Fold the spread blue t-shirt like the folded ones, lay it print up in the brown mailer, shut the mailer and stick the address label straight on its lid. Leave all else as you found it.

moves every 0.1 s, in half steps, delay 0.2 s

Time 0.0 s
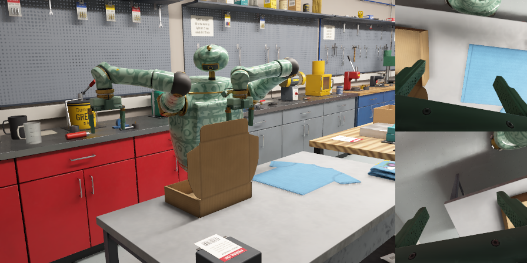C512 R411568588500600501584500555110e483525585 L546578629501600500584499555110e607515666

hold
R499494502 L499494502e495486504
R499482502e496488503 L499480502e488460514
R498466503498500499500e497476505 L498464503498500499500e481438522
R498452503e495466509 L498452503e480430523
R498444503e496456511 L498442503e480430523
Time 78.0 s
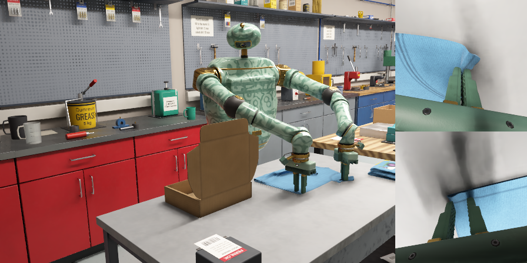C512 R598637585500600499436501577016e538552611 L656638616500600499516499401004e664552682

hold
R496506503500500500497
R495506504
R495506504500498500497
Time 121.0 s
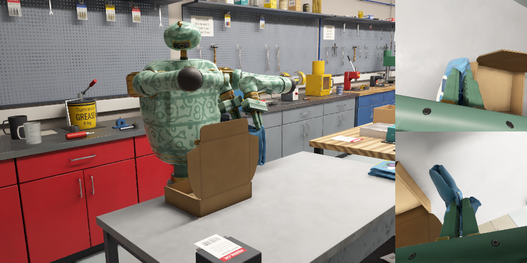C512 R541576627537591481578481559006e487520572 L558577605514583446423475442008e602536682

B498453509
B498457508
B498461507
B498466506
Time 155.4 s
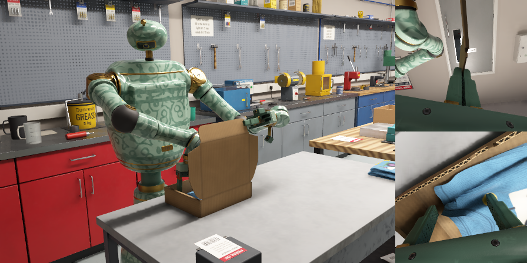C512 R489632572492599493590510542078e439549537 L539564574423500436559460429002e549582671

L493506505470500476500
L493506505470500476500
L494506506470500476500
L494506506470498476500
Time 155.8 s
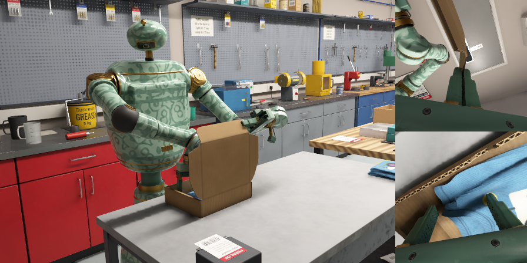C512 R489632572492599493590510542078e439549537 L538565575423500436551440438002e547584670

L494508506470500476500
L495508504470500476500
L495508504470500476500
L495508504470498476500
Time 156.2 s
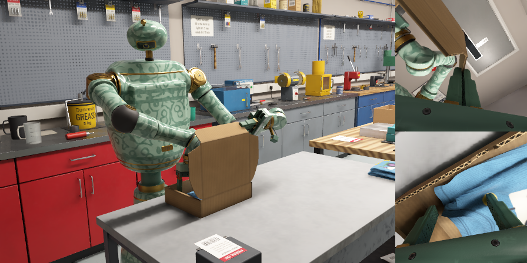C512 R489632572492599493590510542078e439549537 L537567576423500436537418455002e542588670

L496508503471498477500
L496508503472500476500
L498508503471500475500
L499508502470500476500
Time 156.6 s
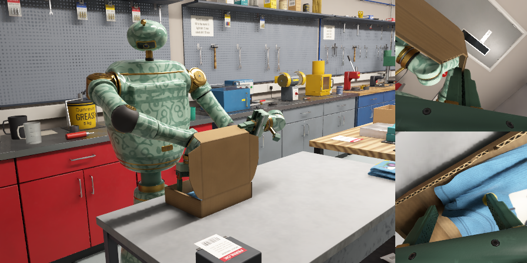C512 R489632572492599493590510542078e439549537 L536569577423501436521406473002e539590669

L497508501470500476500
L497508501470498476500
L499508502470498476500
L500508500471500477500
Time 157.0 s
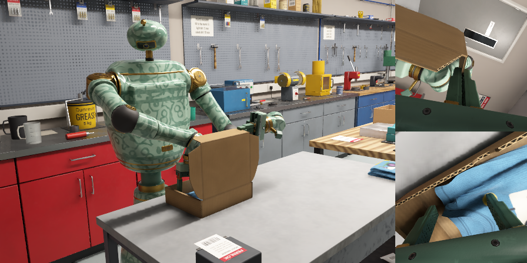C512 R489632572492599493590510542078e439549537 L536571577423501436506401491002e537591667

L500508500471500477500
L500508500470498476500
L501508498470498476500
L499506497470500476500
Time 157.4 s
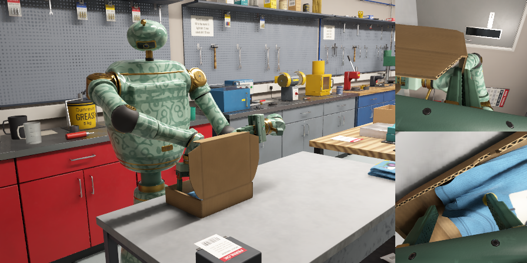C512 R489632572492599493590510542078e439549537 L536573577423501436487402514002e533593665

L502506497470500476500
L502506497471498477500
L502506497472498480500
L502506497474500481500
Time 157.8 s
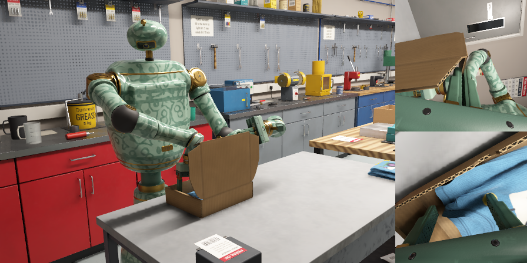C512 R489632572492599493590510542078e439549537 L537575577423501436470411534002e531593662

L502504497476500485500
L501502498483498489500
L500500500490498494500
L500498500
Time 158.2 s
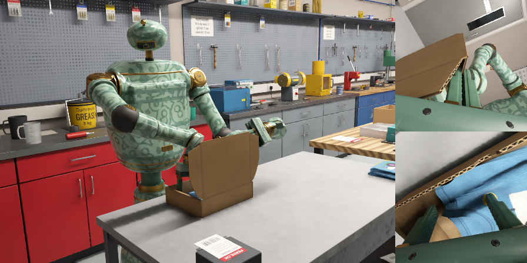C512 R489632572492599493590510542078e439549537 L537576576423501436461420546002e530594660

hold
hold
L499496502503500506500
L498494503509500512510
L498492503515500518506
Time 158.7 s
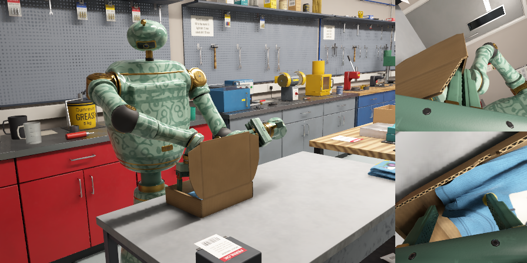C512 R489632572492599493590510542078e439549537 L537577576423501436460421547002e529594660

L495492504521500521500
L495494504522500522507
L498494503523500520516
L498492503522500519500
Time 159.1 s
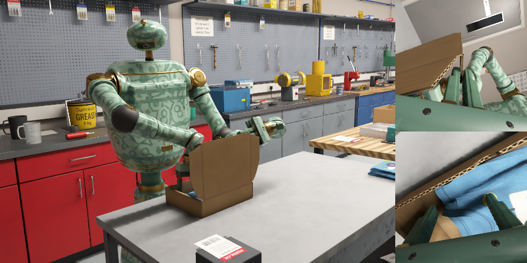C512 R489632572492599493590510542078e439549537 L537575577423500436469413538006e530594662

L498492503519500515500
L499496502510500510500
hold
L500500500500500500500
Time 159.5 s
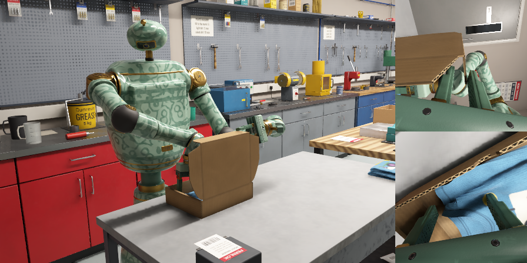C512 R489632572492599493590510542078e439549537 L536573577423500436482404522023e532593664

hold
R500496500 L501500503
R500482500500496500500 L506500506
R500464500500494500495 L510500510
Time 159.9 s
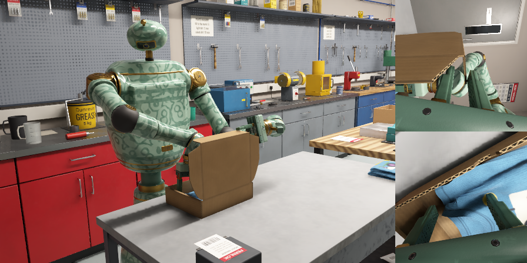C512 R489632572492599493590510542078e439549537 L536573577423500436483404521023e532593664

R501442498499492497500 L516500516
R501428498499490497496 L522500519
R499424497500484496500 L523498520506498501500e509496512
R497430494500480496496 L524498518512494502500
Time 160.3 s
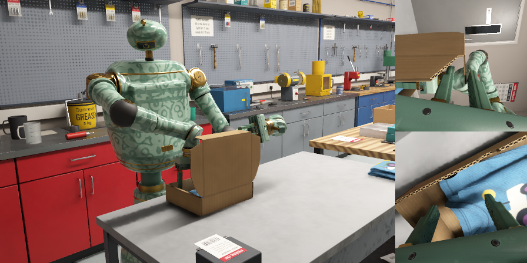C512 R489621572495600492588509547069e439541535 L540573580423500436483404521023e534592666

R492440489501476494500 L520496513519488506500
R488450484500472491496 L517494510526486510500
R483454477500468491500 L517494510529484509500
R478454469500468491495 L517490510529484509503
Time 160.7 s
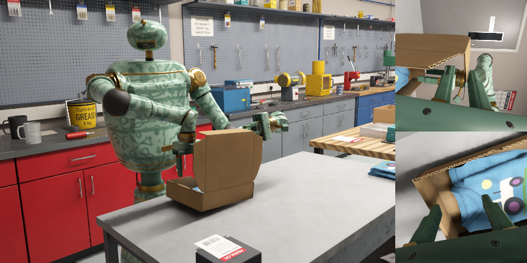C512 R488609570500600492580505560061e435534532 L544573583428505431485402509022e536592669

R476454466500470491500 L517488511529484509500
R474454465500470491495 L515488510529484509500
R474456465500470491500 L516490509529484509500
R476458464500470491497 L516492509529484509500
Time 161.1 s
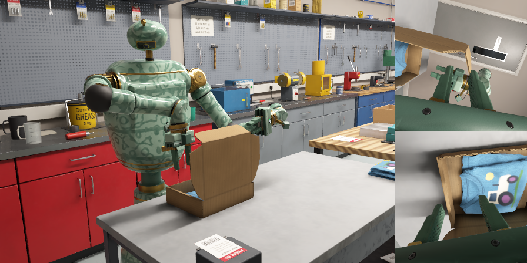C512 R483598562510599493562499578051e419529526 L548571585437518425493402483025e541590677

R483462468500470491500 L514494508529484509500
R489466471500470491496 L512496507529484509500
R491468470500470491500 L512498507529484509500
R492468466499472490496 L513496505529484509500
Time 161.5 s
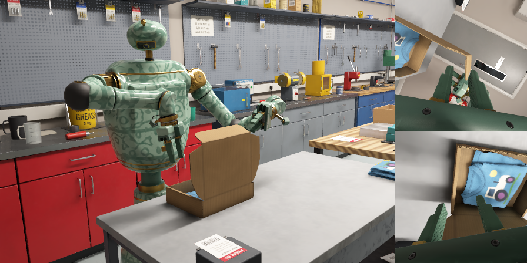C512 R479590556517598496545495589044e407527525 L551570586443529423501407464025e545587681

R494466462499472490500 L513498505529484509500
R495466460500472491497 L514498503529484509500
R497468460500470491500 L514498503530484508500e528470504
R498470458500470491497 L512496502530484508500
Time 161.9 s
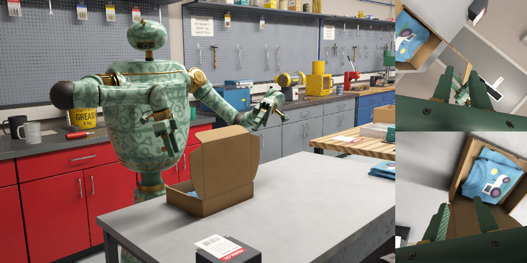C512 R477582548525597501522493597037e394527525 L554569587451544425514419443025e552579685

R500472459500472491500 L512498502529484509500
R504476461499472490497 L512500502529484509500
R504480463499470490500 L511500501529486509500
R507482467500470491500 L509500500529486509500
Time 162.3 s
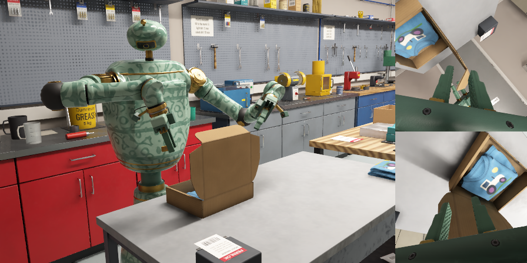C512 R477576539531595508500492600031e388527526 L557569587457558431526434429025e558572685

R509486471500472491500 L507500499529484509500
R513492473499472490497 L507502499529484509500
R516496475499472490500 L505502498529484509500
R521498475500472491500 L504504497529484509500
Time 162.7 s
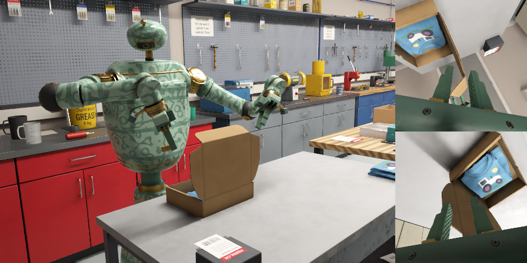C512 R479574532535593515477493597028e388529526 L559570587460569440539453421025e564564682

R521500475500472491500 L505506496529484509500
R521498475500474491500 L505506496529484509500
R520500477500474491500 L503508495529484509500
R519500478499474490500 L503510495529484509500
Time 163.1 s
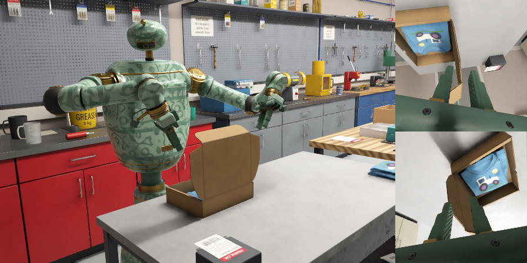C512 R483573527536590523457494590028e392531525 L560571586462579451551474418025e567557677

R517500482499474490500 L501510494527486508500
R513502484499478493500 L499510493526488507500
R513502489498482495500 L498508495519490506500
R509500491500486496500 L498506495514492503500
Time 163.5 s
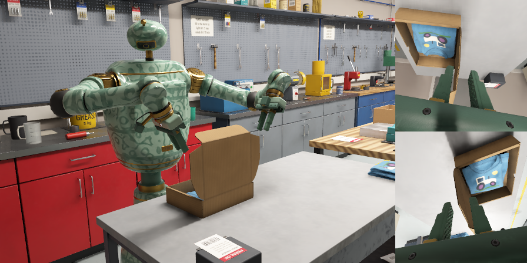C512 R486574523537588529442497582028e396533525 L561573585462585463560492420025e568553672

L498504499508494502500
hold
hold
hold
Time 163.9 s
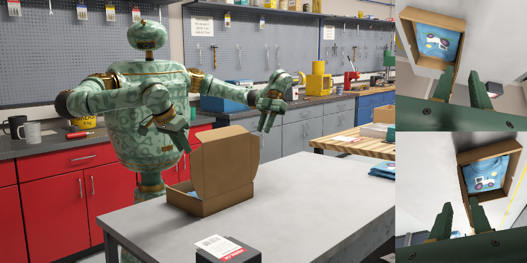C512 R488574521537587533436498576028e399534525 L561575584462587469565501424025e569550668

R503508506498500499497 L494508499
R507518513498500499496 L489518496
R513528518498500499500 L483530493498502499500
R516536520498500499495 L481538489497500498494e487532495
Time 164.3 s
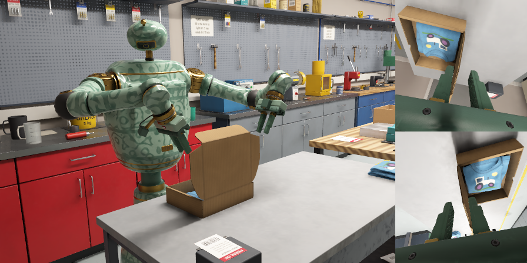C512 R488575522537587532436499577024e399535525 L560576584462587469565501424025e568551668

R518540521 L480544487498500499500e485534494
R517540519500500500497 L480542487500500500497e487528490
R513534514 L483534489e489522491
R509526509 L489524491
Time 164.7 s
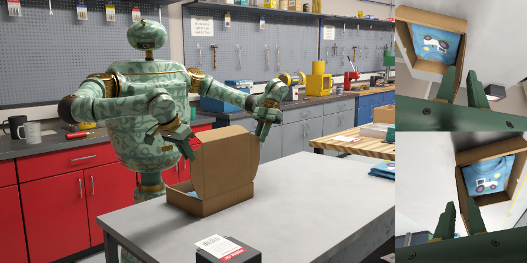C512 R492584526537587531436500576016e402540526 L555585581462587468564500423016e565558667

R504514505 L494512494
hold
hold
R499498502498500499492 L501498503501500498492
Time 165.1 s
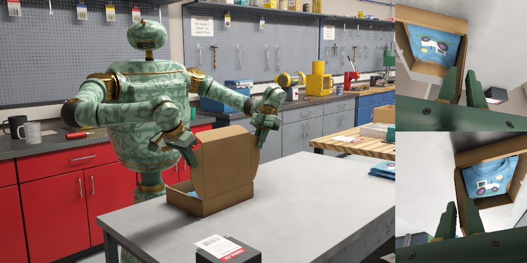C512 R494588528537587532436500577016e403541526 L554589580462587468564500423016e564560666

hold
R500498500500500500500
L498500499
hold
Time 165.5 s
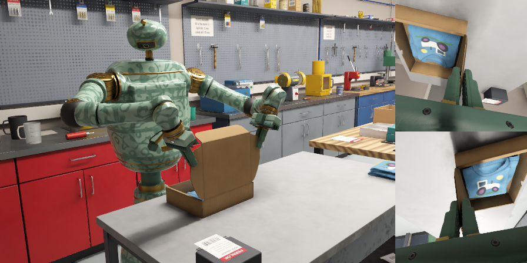C512 R494588528537587531436500577006e403541526 L554589580463587468564500423006e564560666

R497500501
R497500501500500500494 L499498502500500500494
hold
hold
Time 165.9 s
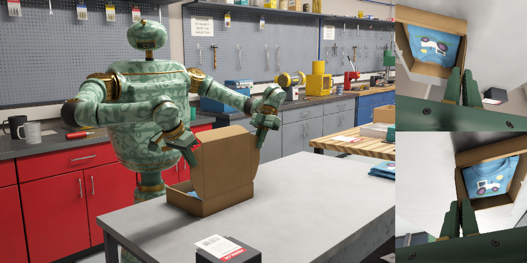C512 R494588528537587531436500577006e403541526 L554589580462587468564500423006e564560666

hold
hold
hold
hold
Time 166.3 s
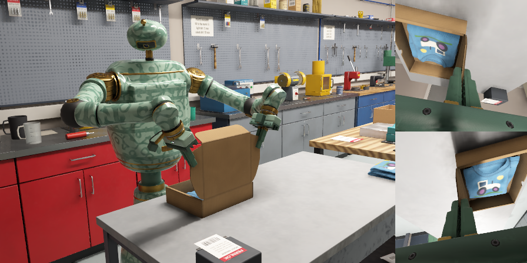C512 R494588527537587531436500577002e403541526 L554589580462587468564500423002e564560666

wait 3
R499498502500506500500 L499500502500494500500
R498498503500510500500 L498500503500490500500
R496498507500516500500 L495500504498484499500
R495498509500520500500 L494500506498480499500
R495498509500524500500 L493500508500476500500
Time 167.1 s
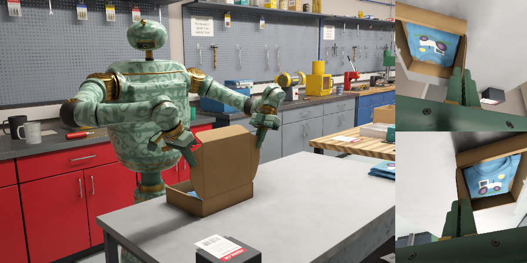C512 R494588528538587530438500579002e402541526 L554589580464587467567500426002e564560667

R495500509501526498500 L492500507500474500500
R494500510501526498500 L492500507500474500500
R494498510501526498500 L492500507498474499500
R494498510501526498500 L490500506498472499500
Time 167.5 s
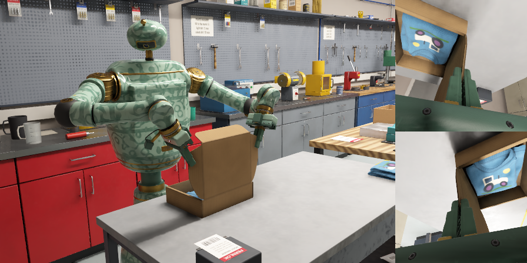C512 R493588529543587522453501588002e397541526 L553589581470587461579499438002e565561672

R494500510499528497500 L489500508498472499500
R495500513499528497500 L489500508498474499500
R495500513499526497500 L490500506498474499500
R496500511499526497500 L491500504498474499500
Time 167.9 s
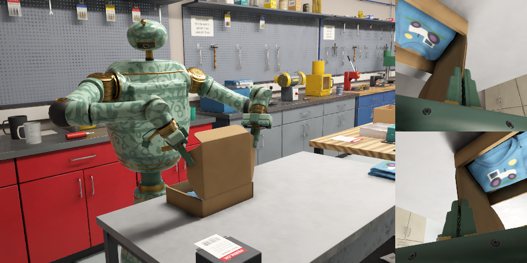C512 R492588531548587512471503596002e393541526 L551589583479586454589497455002e565562677

R496500511499526497500 L490502506498474499500
R496500511499526497500 L488502505497474501500e493512508
R498500512499526497500 L488502505497474501500
R498500512499526497500 L488502505497474498500
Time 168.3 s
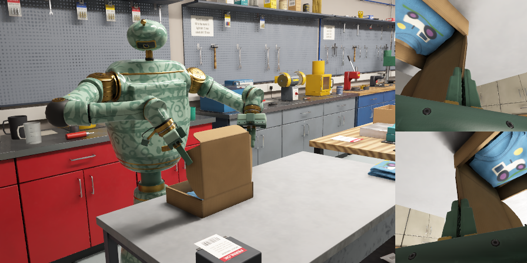C512 R491588534552586500492504600002e390541527 L548589584490585449597496475002e564564681

R498500512499526497500 L488502505497474498500
R497502514497526496500 L488504505496474500500
R497502514497524496500 L488504505496474500500
R497502514498524495500 L488504505497476498500
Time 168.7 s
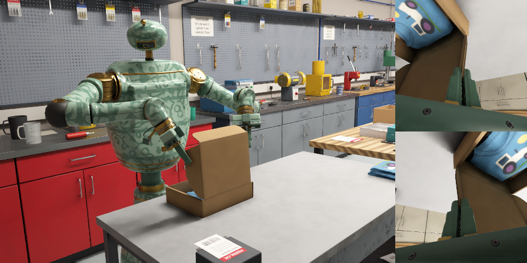C512 R490588536553584489512506599002e391542527 L546589585502584445600495495002e563566682

R497504514498526495500 L486504504497476498500
R497504514498526495500 L486506504494474499500
R498502515498524495500 L486506504494474499500
R499504513498524495500 L488506505494476499500
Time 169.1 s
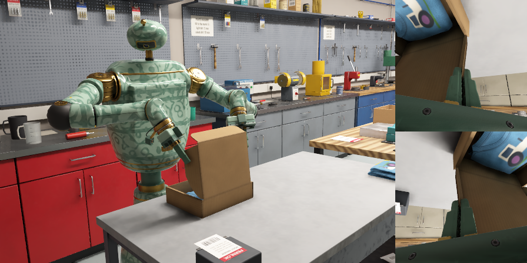C512 R490589539554581476531507595002e393544527 L543590586513581443599493514002e561568681

R499504513498524495500 L487506502494476499500
R499504513500524496500e528508499 L487506502496476500500
R499504513500524496500 L487508502493476501500
R499506513498524492500 L486508504491476500500
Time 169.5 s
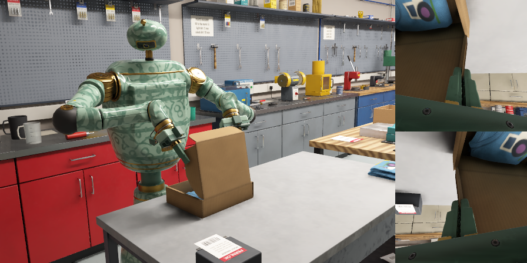C512 R489589541553578466546507588002e396547528 L541590587524578442595494530002e559571679

R498506515498524492500 L485510503489476499500
R498508515498524492500 L485510503489478499500
R498510515498522492500 L485512503489478499500
R496510516497522489500 L484512505488480498500
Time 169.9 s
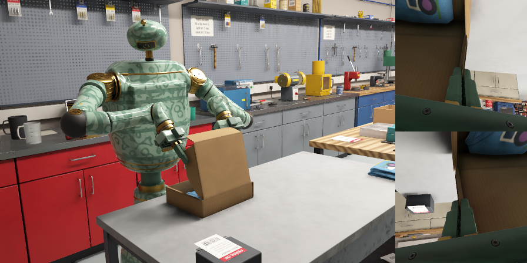C512 R489590544551573455562505578002e402551528 L538591587535573442588496548002e555577676

R495512518495520488500 L483514506488480498500
R495512518495520488500 L484516507486480497500
R495514518495518488500 L484516507486482497500
R493516517493514487500 L485518510487486495500
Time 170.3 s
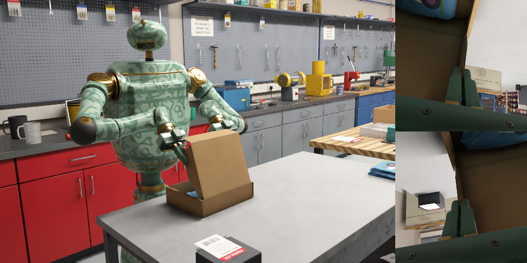C512 R488592547549566444575501567002e407558531 L535592588547566441579499562002e548584675

R491516516491508488500 L485520510486490492500
R493514512491506491500e501522514 L488518509488494493500
R494512510495504493500 L491516509493496496500
L495512504498498499500
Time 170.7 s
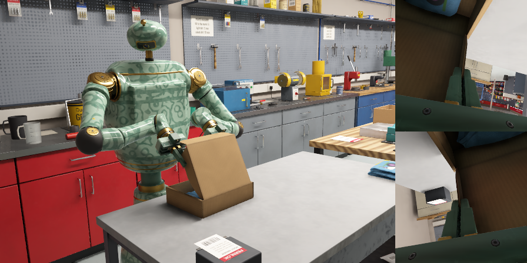C512 R487595551550555433581497558002e409568537 L532595590557554438571505570002e543588678

R498504503500502500500 L498508503
hold
hold
R499504502500500500500 L498508503500500500500
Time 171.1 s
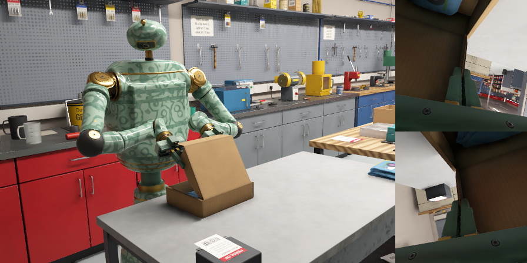C512 R486596552551551431582495557002e409569538 L531596591559551437570505571002e543588679

R497506505497500498500 L495512504497500498500
R494510506494500494500 L494514506496500495500
R493512508492500493500 L493516508494498494500
R493514508490502492500 L492518510490498492500
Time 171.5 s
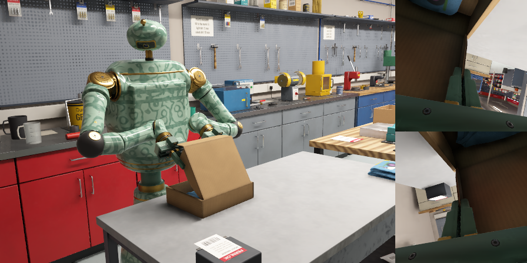C512 R486597553552549430582495557002e409570538 L531597592560549436570506571002e543588680

R492514510490502490500 L491520511489500491500
R492516510489502491500e490524517 L491520511490500490500
R492516510489500491500e488524518 L492520510491500491500
R491518509489500491500e489524517 L492520510490500490500
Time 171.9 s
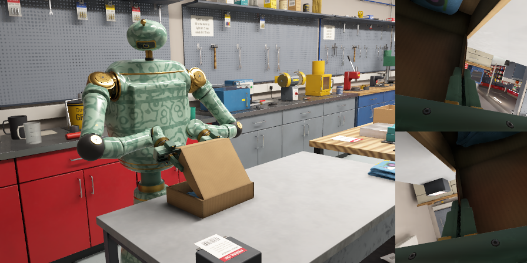C512 R484600555555538426582493557002e407574541 L529600594563537432571507570002e543588684

R493518508490500490500e490522517 L492520510490498490500
R493518508490502490500e492520518 L493520508490498490500
R493516508490502490500e492520518 L493520508489500491500
R493516508487500490500e492520518 L495522509490500490500
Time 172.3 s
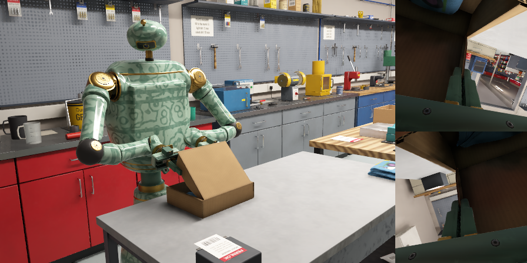C512 R483604556558527423581492558002e405579545 L527604595566526430571508570002e542589686

R494518506487500490500e492520518 L496522507490500490500
R495518504490500490500e492518518 L495520504491498491500
R495516504491500491500e493516517 L495518504490498492500
R495512504492500493500e494514515 L497516505492500493500
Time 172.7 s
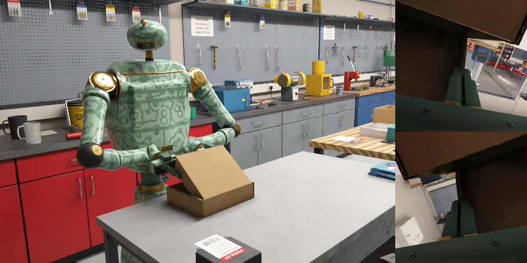C512 R482607558559515421580492559002e404582548 L526607597567515427572509569002e541589686

R495508504494500494500e493510512 L498512503496500495500
R498504503
L499504502
hold
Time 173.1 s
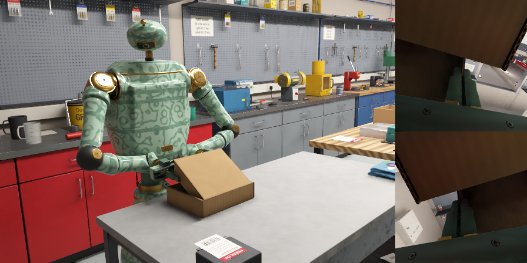C512 R481610558560506420580491560002e402585551 L526610598568506427573509568002e539591686

hold
L502502501502498501510
L502502501502498501512
L503502502
L503500504500500500508
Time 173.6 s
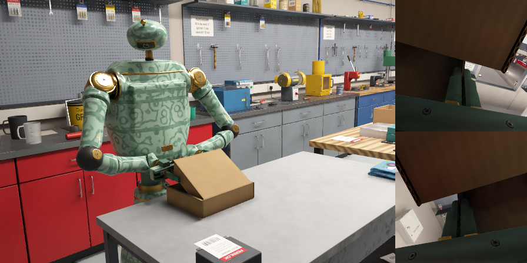C512 R481610559560507420580491559002e402585551 L526610598568506427572509568014e539591687

L502498505
L499498506
hold
L499500502
